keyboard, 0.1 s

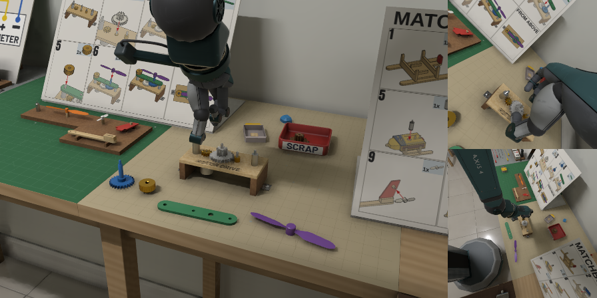R -17 286 598, 0 100 0, 32 0 95, 30, tips 16 15 107, 16 78 108, 6 44 74. Base. Camera 364, 1 46 89, 100 -2 0

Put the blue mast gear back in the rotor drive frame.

> a18 s2 q2 x1
